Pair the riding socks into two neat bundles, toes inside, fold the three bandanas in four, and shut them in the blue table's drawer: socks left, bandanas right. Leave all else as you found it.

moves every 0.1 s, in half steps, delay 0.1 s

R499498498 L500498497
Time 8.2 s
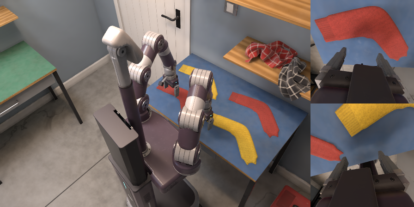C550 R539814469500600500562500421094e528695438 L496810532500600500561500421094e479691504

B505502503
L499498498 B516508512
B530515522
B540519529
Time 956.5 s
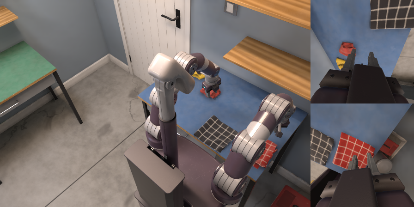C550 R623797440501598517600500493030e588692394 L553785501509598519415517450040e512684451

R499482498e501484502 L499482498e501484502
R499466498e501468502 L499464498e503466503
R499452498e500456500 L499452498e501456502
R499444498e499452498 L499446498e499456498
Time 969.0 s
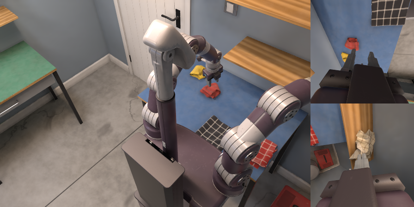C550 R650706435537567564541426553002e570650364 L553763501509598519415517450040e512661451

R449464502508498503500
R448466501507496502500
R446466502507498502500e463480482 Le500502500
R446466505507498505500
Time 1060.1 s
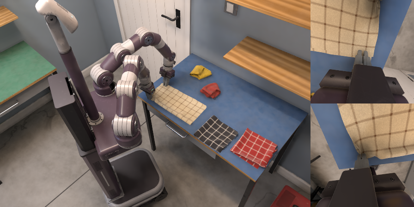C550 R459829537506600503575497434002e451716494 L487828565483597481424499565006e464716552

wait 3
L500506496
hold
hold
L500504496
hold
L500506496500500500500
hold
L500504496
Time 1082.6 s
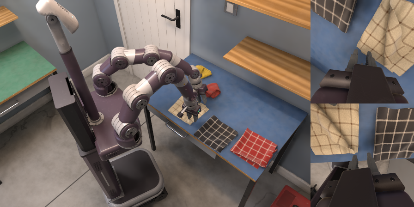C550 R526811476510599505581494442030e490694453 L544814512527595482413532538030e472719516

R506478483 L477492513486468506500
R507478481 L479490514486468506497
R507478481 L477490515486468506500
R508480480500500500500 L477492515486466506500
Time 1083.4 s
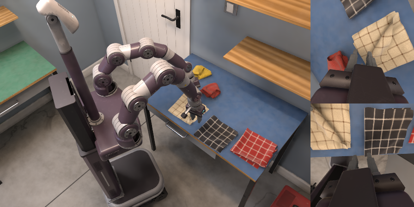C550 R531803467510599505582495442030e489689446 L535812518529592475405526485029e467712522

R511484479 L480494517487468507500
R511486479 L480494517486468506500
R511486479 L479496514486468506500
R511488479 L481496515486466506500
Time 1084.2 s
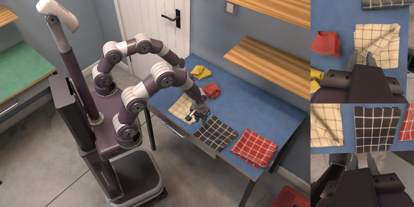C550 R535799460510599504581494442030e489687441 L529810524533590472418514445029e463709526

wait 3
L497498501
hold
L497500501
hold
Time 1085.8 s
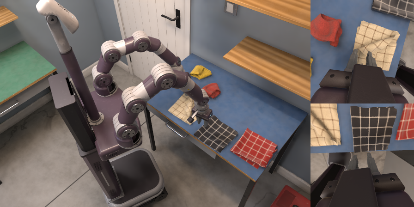C550 R538797457509599505582495442030e490687439 L524810527537588471439500421029e460705529

R503494495e502500496 L486498506482468509500
R502494496e501500498 L486498506482470509500
R503496495e504498500 L484500505482470509500e497500505
R503496495 L486500506482470509500
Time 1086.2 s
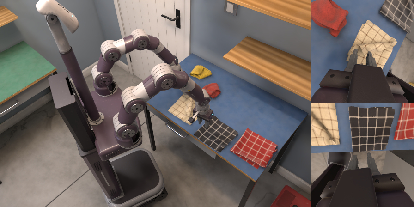C550 R539796456509599505581495442030e490686438 L522809528539587469460485409029e459705531

R502496496 L487500507482470509500
R502496496 L486502506480470508500
R502496496 L487502504480470508500
R500496496 L485502503482470509500
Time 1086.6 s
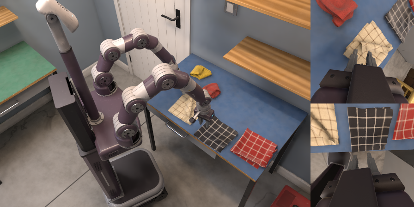C550 R540796455509599505582495442030e490686438 L519810530541585466480472406029e458705533

R500496496 L487502504482470509500
R502494496 L488502505482470509500
R502496496 L487502504482472509500
R502496496 L487502503482472509500
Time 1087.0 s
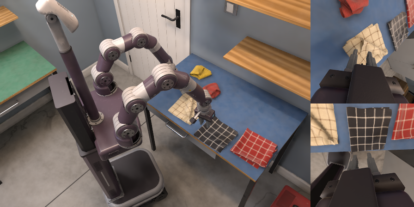C550 R541795454509599505582495442030e491686437 L516811531544582464507457410029e457705535

R502496496 L489504503482470509500
R502496496 L489504503482470509500
L487504503482470509500
R499498497 L487506503482470509500
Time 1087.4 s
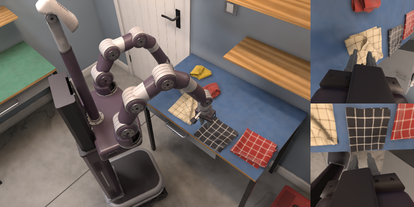C550 R541795453509599505581495442030e491686437 L514812531547580463530446421029e456706537

R499496497 L490506502480470508500
L490506502480470508500
L490506502482470509500
R501498498 L491506500484472510500
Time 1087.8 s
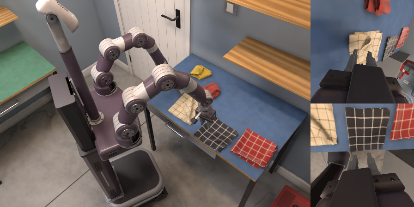C550 R541795453509599505581495442030e491686437 L512814532550578462550438439029e456707538

L493504501486476506500
R498498499 L496504500489482503500
L496502500494488504500
L496500498496494503500
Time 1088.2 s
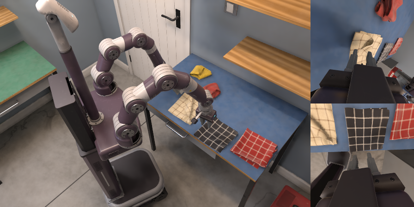C550 R542794453509599505581495442030e491686437 L511815532553577463561436454029e455708539

hold
hold
hold
R498502513500500500503 L497498501
R498508526500502500493 L497498501500500500497
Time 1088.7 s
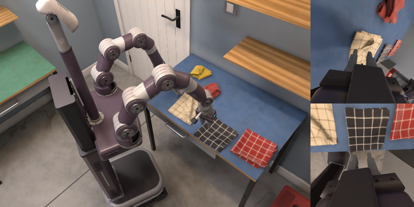C550 R542795453509599505581495442032e491686437 L511815532553577463563436456029e455708539

R498512539 L497498501
R498516548502502501493 L496500503500500500497
R498518553502504501500
R498518553503504499496 L495498502
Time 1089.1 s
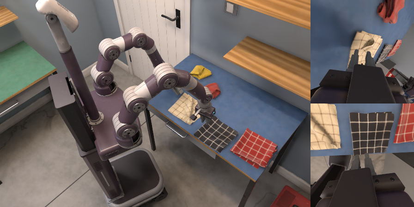C550 R542798462509599505580496441017e493690443 L511815533553577463563436456024e455708539

R500518552503504499500
R499520551502504501496 L496498500500500500495
R499520551502504501500 L496498503
R499522549 L496498503
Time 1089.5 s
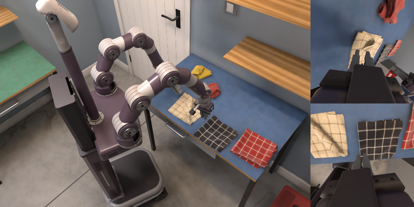C550 R541803474509599505579497438009e495695450 L510815533552577463563436456019e455708539

R499522549503502499500 L495498502
R498522548504504500492 L495498502500500500495
R498522548 L495498502
R501524550502502501500 L496498503500500500496
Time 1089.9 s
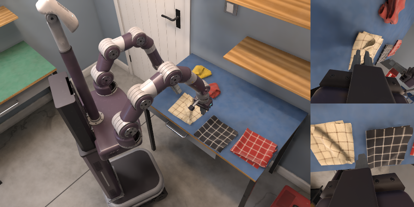C550 R542808485508599507577498436000e496701457 L509815534552577463563436456014e454708540

R501524555 L495498504
R502524557 L495498504
R500524556 L494498504
R501526555 L492498503501500498491
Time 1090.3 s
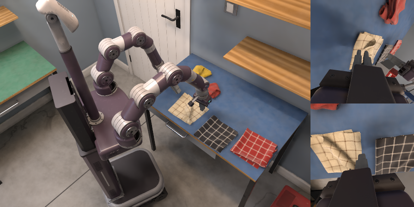C550 R542814497508600506577498436000e497709464 L509815535552577463563436456009e454708541

R500528547 L494498504
R499532538 L496498503500500500500
R499534524 L497500501
R496532512
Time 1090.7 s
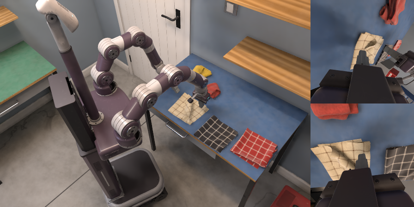C550 R542820506508599506577498436000e498716469 L508815536553577463563436456000e453708541

R496526503 L498498499
R498520499
R498510499
hold
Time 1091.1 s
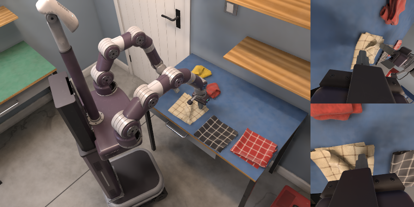C550 R542826508508599507577498436000e499721471 L508815536553577463563436456000e453708541

hold
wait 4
R498500499
hold
R501500498
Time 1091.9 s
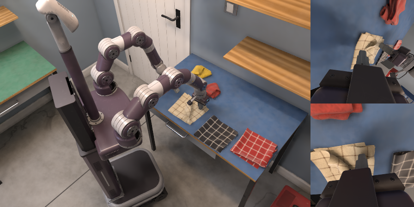C550 R541827508508599507577498436000e499721471 L508815536553577463563436456000e453708541

R501500498
hold
R498500499
hold
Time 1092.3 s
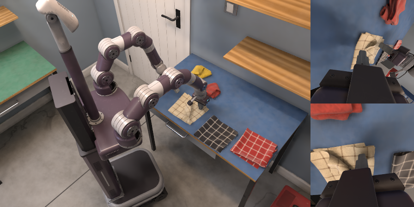C550 R542827508508599507577498436000e499722471 L508815536553577463563436456000e453708541

R498500499
hold
R499500497
hold
R498500499
R498500499
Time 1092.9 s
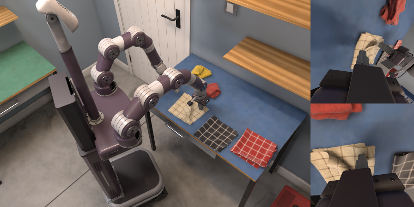C550 R542828508508599507577498436000e499722471 L508815536553577463563436456000e453708541

hold
R498500499
R497500501
R495500502
R494500504
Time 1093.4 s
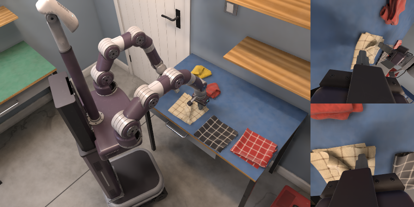C550 R541828509508599507577498436000e499722471 L508815536553577463563436456000e453708541

R494500504
R494500504
R494500504
R494500504
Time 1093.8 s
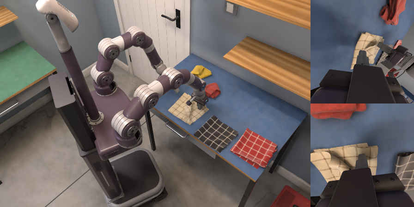C550 R540829510508599507577498436000e498723472 L508815536553577463563436456000e453708541

R495498502
R495500502
R494500504
R494500504
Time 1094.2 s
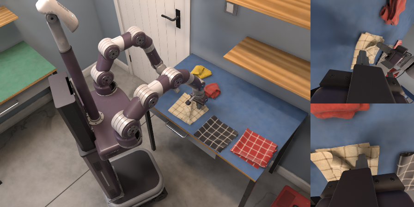C550 R539829511508599507577498436000e498723473 L508815536553577463563436456000e453708541

R492500503
R492500503
R494500504
R494500504
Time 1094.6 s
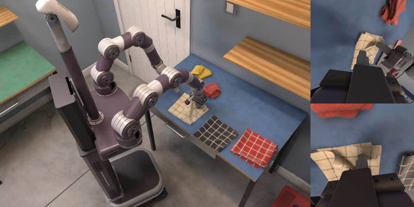C550 R538829512508599507577498436000e497723473 L508815536553577463563436456000e453708541

R494500504
R495500502
hold
hold
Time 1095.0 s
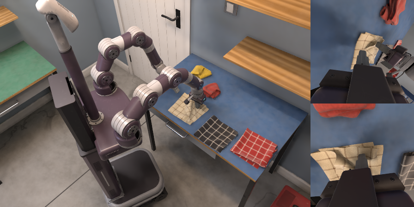C550 R537829512508599507577498436000e497723474 L508815536553577463563436456000e453708541

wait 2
R498486499
R499474497
R502472496
R506480492
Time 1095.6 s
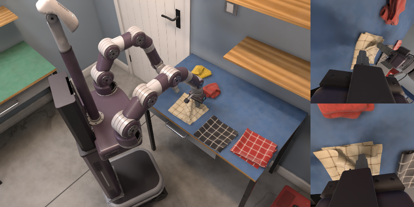C550 R537825512508599507577498436000e496720473 L508815536553577463563436456000e453708541

R520490479
R533496467
R538498461 L499498497
R537498463
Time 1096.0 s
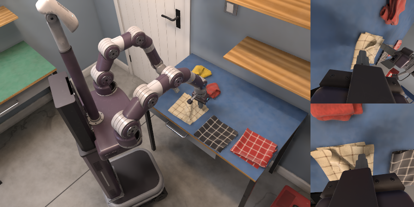C550 R544824506508599507577499436000e500719469 L508815536553577463563436456000e453708541

R525500473
R513504484
R504510493
R499514497
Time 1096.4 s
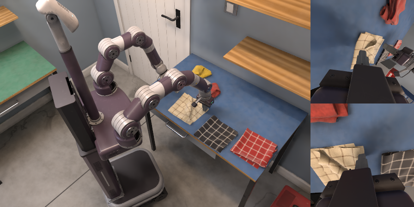C550 R548825502508599507577499436000e502721467 L508815536553577463563436456000e453708541

hold
R500502500
hold
hold
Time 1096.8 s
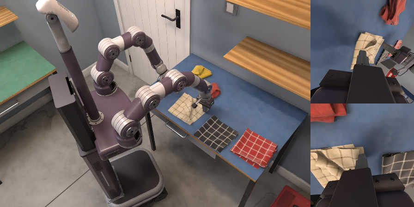C550 R548827503508599507577498436000e502722467 L508815536553577463563436456000e453708541

hold
R499502497
R499508497
R499506497
R499502497
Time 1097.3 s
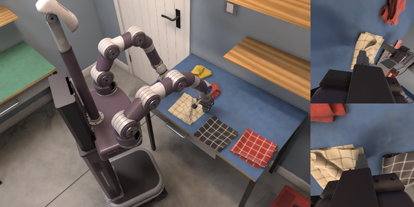C550 R548828502508599507577498436000e503723467 L508815536553577463563436456000e453708541

hold
hold
R498500499
hold
hold
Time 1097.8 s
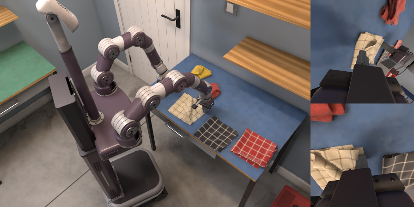C550 R548828502508599507577498436000e503724467 L508815536553577463563436456000e453708541

hold
R498500499
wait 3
R497500501
R496500503
R494500504
R494500504
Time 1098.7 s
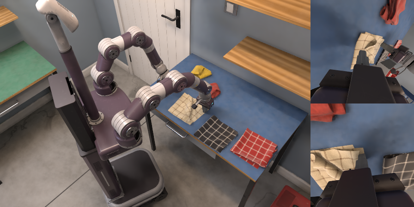C550 R548829503508599507577498436000e502724468 L508815536553577463563436456000e453708541

R494500504
R493500505
R493500505
R491500504
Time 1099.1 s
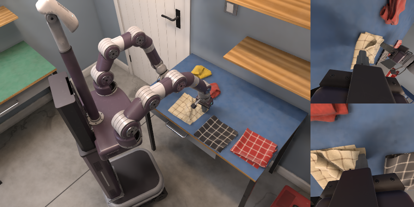C550 R547829504508599507577498436000e502724469 L508815536553577463563436456000e453708541

R492498503500502500500
R494500504
R494500504
R494500504
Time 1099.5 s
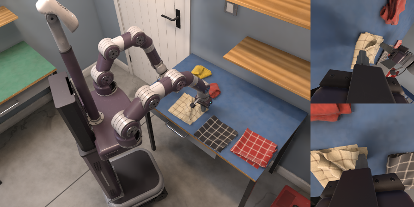C550 R545829505508599507576498435000e501724469 L508815536553577463563436456000e453708541

R494500504
R494498504
R495500502
R497500501
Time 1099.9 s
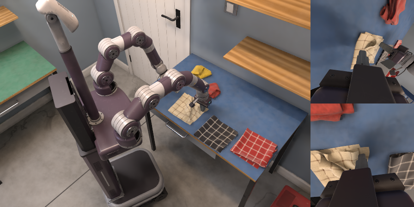C550 R544829506508599507576498435000e501723470 L508815536553577463563436456000e453708541

hold
hold
R498484499
R498466499500500500514
R499456497500498500506
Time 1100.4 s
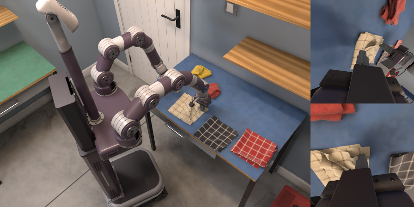C550 R544827506508599507576498435000e500721469 L508815536553577463563436456000e453708541

R500452496500498500508
R500452491500498500500
R501454485498498499503
R503456477498498499500
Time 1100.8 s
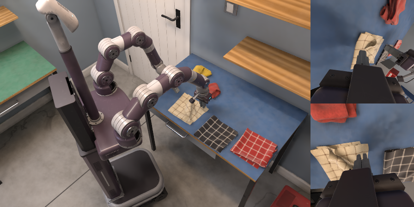C550 R544817505508599507577498436008e498713467 L508815536553577463563436456000e453708541

R506458471500498500504
R507460465500498500500
R508462459498496499504
R510462451
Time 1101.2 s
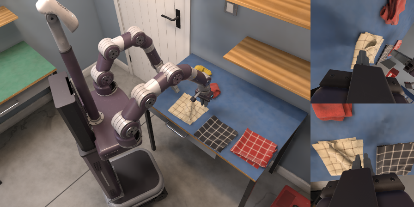C550 R546808499509599507578497438016e497705462 L508815536553577463563436456000e453708541

R510464446498498499503
R511468440498498499500
R511470436498496499503
R512474429
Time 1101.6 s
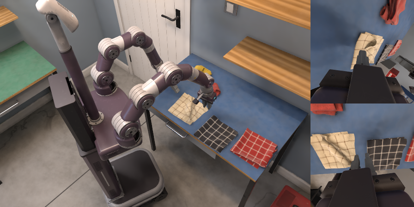C550 R549801487510599506580496440022e497698454 L508815536553577463563436456000e453708541

R515476422498498499504
R516480416
R515484413497498501503
R516488416
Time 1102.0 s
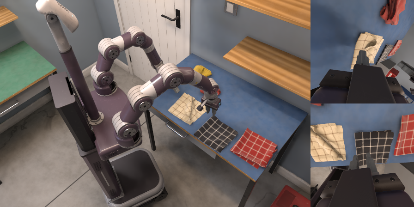C550 R552796469510599506581495441029e497694444 L508815536553577463563436456000e453708541

R515492422498498499500
R511494438
R506498458498498499500
R502498479
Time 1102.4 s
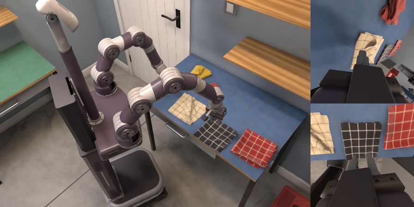C550 R556795454510599506581495442029e498693437 L508815535553577463563436456000e453708541

hold
hold
hold
L503506499
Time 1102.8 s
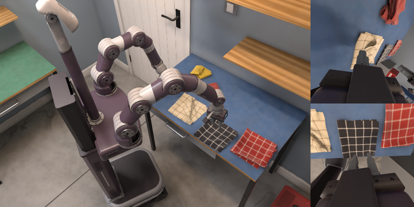C550 R556795453510599505582495443029e498693437 L508815536553577463563436456000e453708541

L508514497498500499500
L514522494
L520524492499500497500
L519524489499500497500
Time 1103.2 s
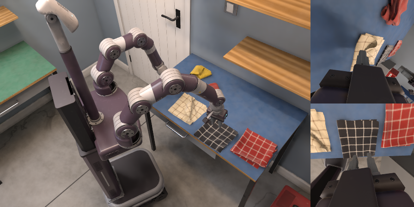C550 R556795453510599505582494443029e498693437 L510819535553576462563435457000e456713541

L520520488499500497500
L521512486499500497500
L520508483499500497500
L520506483
